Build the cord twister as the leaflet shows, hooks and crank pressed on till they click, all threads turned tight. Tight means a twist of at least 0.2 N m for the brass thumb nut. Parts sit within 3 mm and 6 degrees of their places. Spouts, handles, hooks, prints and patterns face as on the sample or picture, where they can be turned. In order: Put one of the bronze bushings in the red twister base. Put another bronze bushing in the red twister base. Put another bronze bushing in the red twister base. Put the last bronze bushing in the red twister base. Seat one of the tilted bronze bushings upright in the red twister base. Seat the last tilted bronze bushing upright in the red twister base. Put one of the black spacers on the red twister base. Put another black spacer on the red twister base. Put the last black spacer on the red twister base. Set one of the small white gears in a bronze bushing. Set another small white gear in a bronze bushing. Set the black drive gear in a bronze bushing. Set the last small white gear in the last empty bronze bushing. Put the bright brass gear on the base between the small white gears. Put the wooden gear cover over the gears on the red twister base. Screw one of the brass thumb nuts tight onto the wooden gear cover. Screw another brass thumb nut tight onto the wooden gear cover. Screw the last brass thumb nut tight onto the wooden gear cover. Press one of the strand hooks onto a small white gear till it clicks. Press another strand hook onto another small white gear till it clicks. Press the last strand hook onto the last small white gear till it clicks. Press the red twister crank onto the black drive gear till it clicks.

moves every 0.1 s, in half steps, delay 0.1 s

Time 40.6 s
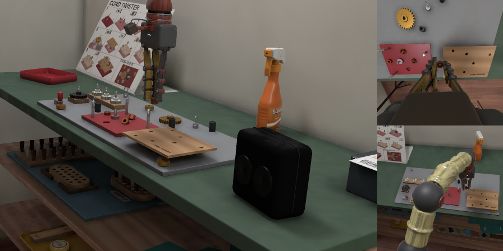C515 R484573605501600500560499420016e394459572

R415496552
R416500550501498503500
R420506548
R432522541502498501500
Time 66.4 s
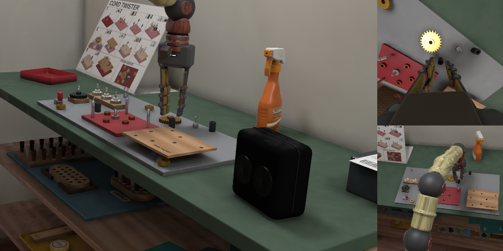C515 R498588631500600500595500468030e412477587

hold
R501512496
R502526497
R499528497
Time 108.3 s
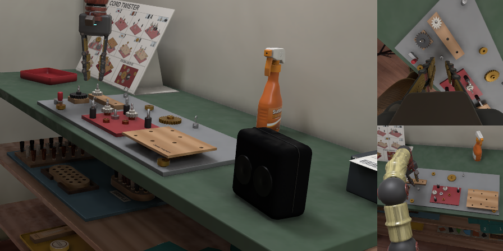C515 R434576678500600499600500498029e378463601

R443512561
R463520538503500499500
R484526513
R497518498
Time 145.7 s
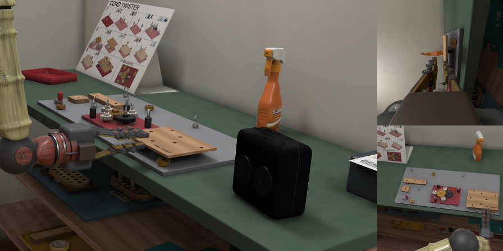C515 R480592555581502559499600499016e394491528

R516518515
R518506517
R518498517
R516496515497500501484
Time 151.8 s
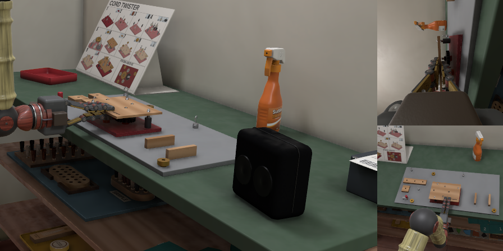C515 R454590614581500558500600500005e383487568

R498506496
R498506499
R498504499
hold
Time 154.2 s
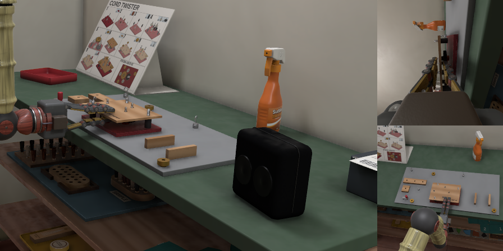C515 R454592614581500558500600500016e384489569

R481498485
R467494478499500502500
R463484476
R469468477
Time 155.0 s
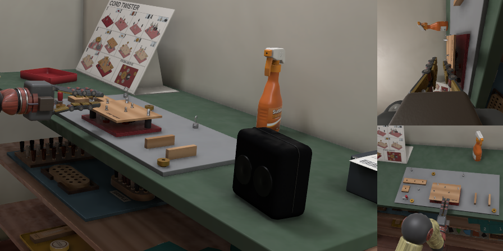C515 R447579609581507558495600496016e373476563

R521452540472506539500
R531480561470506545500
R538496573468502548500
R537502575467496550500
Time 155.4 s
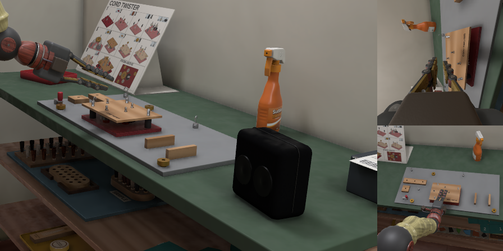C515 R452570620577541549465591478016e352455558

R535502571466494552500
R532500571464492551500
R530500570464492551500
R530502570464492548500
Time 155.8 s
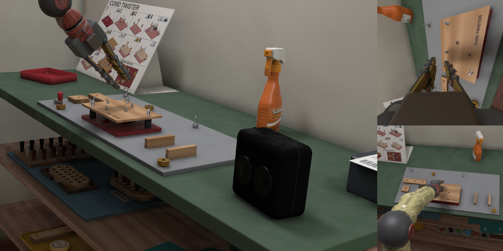C515 R460571637551578537437563455028e358450563

R529500569465492546500
R530500568467492543500
R529498565469494539500
R528498562472492534500
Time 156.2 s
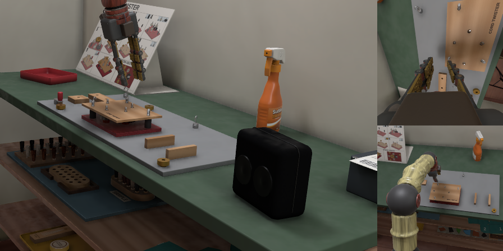C515 R468572653520597515425525439040e379455581

R532498564476468525500
R532498567482436517500
R533506570492418509500
R532516567498416503500
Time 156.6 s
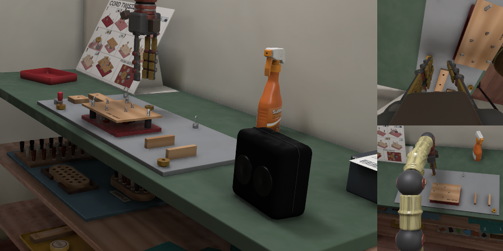C515 R475572669500600500446500416040e397470600

R523534549500428500500
R513552528503446499500
R506558509503470499500
R501556498
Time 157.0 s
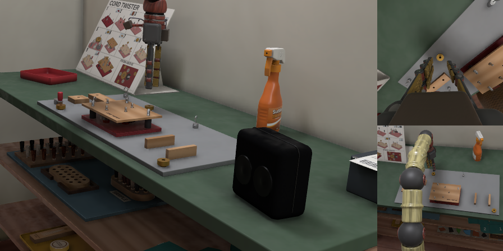C515 R480581679499600499491499400040e405482610

R499548494501498498500
R498538496
R499520497
R498508496
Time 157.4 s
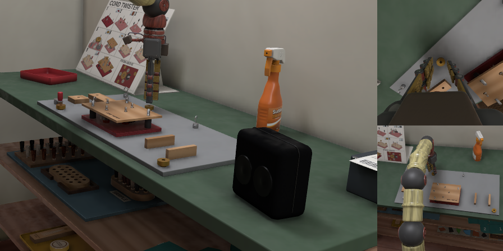C515 R480591679500600500494500400040e407486612

hold
hold
hold
hold
R499508494502498501500
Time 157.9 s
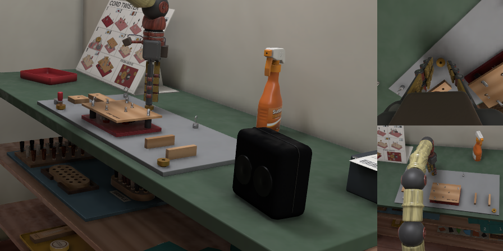C515 R480592679500600500494500400040e407486612

R499518494502494501500
R499522494
R498516496501498498478
R498508496
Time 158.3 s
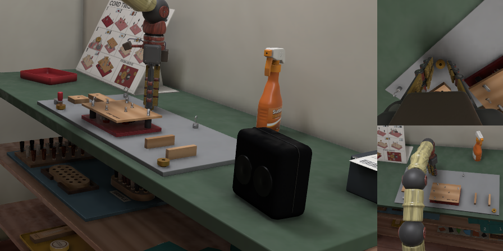C515 R480596679499600500496500400040e408487612

R498500496
Re504530508
Re504530508
Re507526507
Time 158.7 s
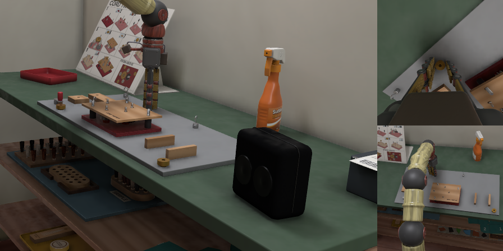C515 R480597679500600501496501400028e408488612

hold
hold
hold
R499480497
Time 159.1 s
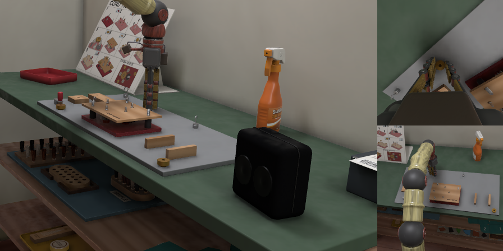C515 R480597679500600501496501400027e407488612

R499460497
R498436496
R494424491
R493426486
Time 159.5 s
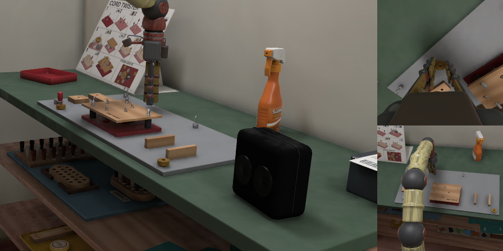C515 R480590679500600501496501400026e406485611

R490440479499494502500
R489460476499464502500
R489474476499430502500
R488484475499414502500
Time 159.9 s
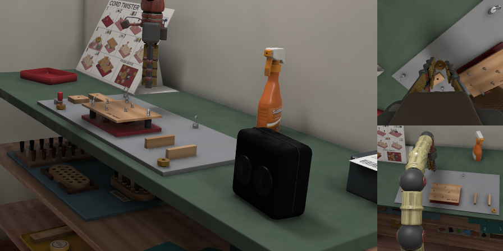C515 R478578675500600501508501400026e403479607

R487484477500410500500
R486486474500408500500
R487488472500408500500
R487490472499408502500
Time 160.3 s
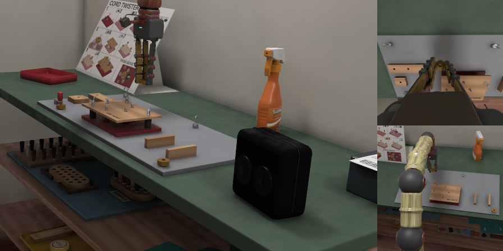C515 R476575671500600500568500427026e400475603

R487492472499408502500
R487496472500408500500
R487496472502408501500
R485496471501408503500
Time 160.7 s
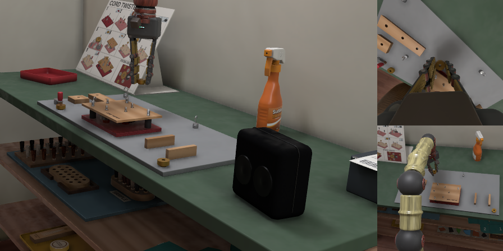C515 R473575665500600500599500487026e397471600

R485494471499408502500
R486496474500408500500
R486496474500408500500
R484498473500408500500
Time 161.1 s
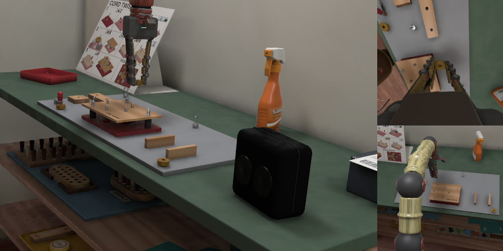C515 R470574660500600500585500553026e395468596

R487496472502408501500
R487494472501408503500
R487496472499408502500
R487500472500408500500
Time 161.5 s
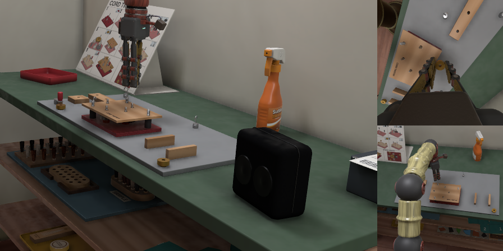C515 R468574654500600500531500595026e392465593

R488504475500416500500
R489512481500448500500
R493518488500480500500
R497514493
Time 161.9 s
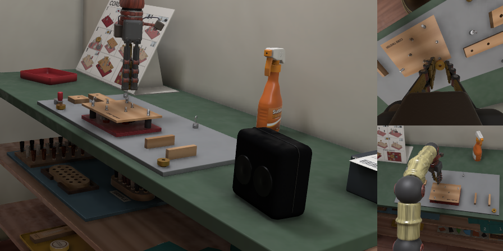C515 R465576650500600499475501597026e390463590

hold
hold
hold
hold
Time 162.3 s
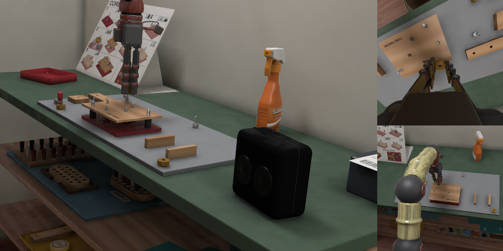C515 R465579649500600499473501596026e390464591

hold
R499498497
R498502496
R496506495
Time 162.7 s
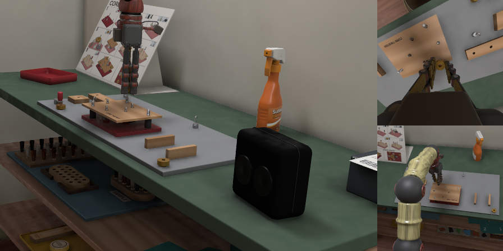C515 R465579649500600499473501596026e390464591

R495508497
R497508498
R498508496
R498506496502498501500
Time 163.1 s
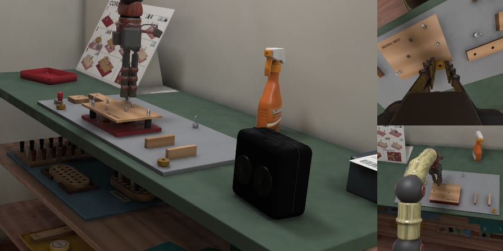C515 R464581649500600499473501596026e391464591

R499506497
R499506497
R499508497
R498506496
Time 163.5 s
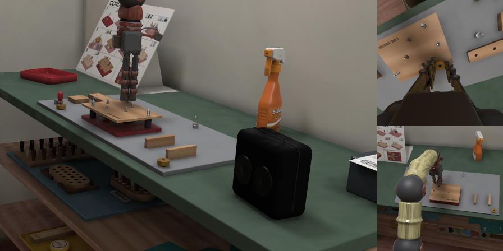C515 R465584649500600500472500596026e392465591

R498506496
R499504497
R499502497
R499496497
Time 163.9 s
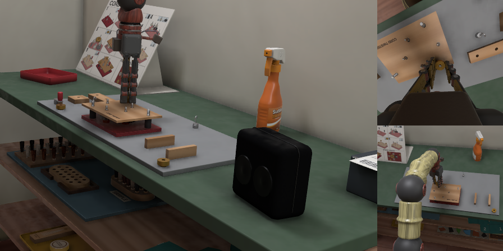C515 R465585649500600500472500596026e392466592

hold
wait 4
R499498497498546499500
R499498497498590499500
R499498497499606497500
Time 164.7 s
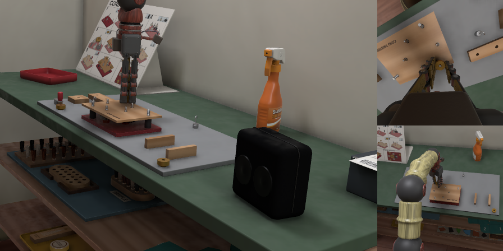C515 R465585649500600500485500599026e392466592

R499498497498608499500
R499498497498608499500
R499498497498608499500
R499498497498608499500
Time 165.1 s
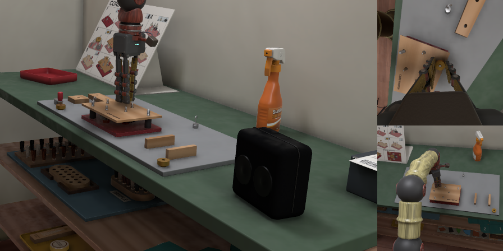C515 R465585649500600500561500579026e392466592

R499498497498608499500
R499498494500606500500
R499498494500606500500
R499498494498608499500
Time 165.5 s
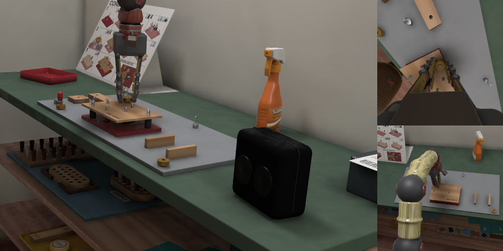C515 R465585649500600500599500511026e392466592

R498498496498608499500
R498498496500608500500
R498498496500608500500
R498498496498608499500
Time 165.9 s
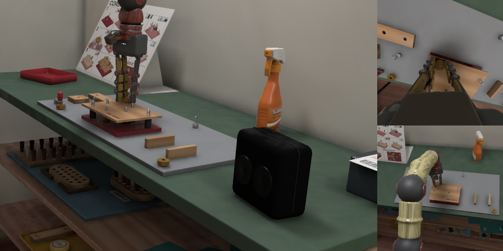C515 R465585649500600500576501435026e392466592

R498498496498608499500
R498498496498608499500
R498498496498608499500
R498498496498608499500
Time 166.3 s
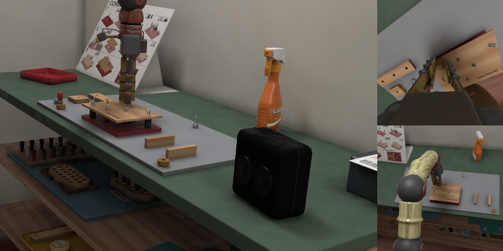C515 R465585649499600500505500400026e392466592

R498498496498608499500
R497498498498606499500
R497498498498606499500
R497498498498608499500
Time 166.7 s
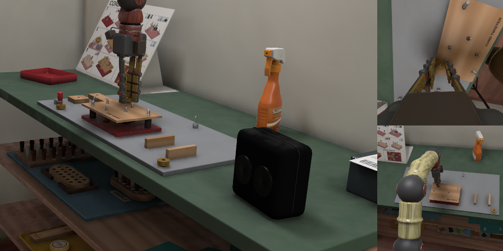C515 R465586649500600501432500427026e392466592

R497498498498608499500
R497498498500608500500
R497498498500608500500
R497498498500608500500
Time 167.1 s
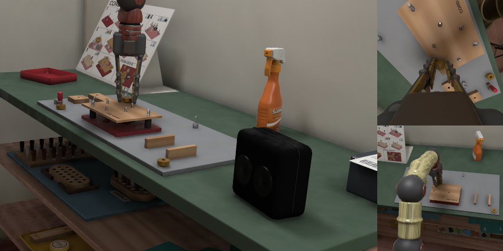C515 R465586649500600500400500499026e392466592

R497498498500600500500
R497498498498562499500
R499498497498522499500
hold
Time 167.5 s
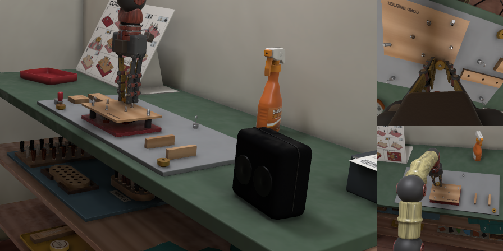C515 R465586649500600500421500562026e392466592

hold
R498498496500500500510
R498498496500500500509
hold
hold
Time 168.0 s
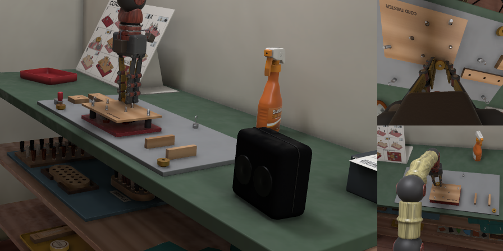C515 R465586649500600500422500563026e392466592

hold
hold
R499494497501492498500
R499494497501454498500
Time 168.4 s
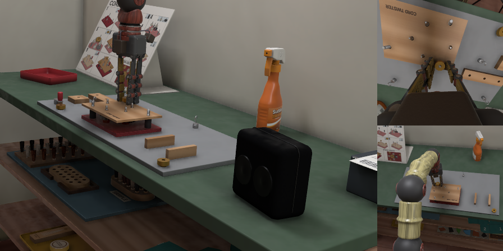C515 R464586649500600500422500562035e392466592

R499496497500414500500
R499496497500394500500
R499496497502390501500
R499496497501390503500
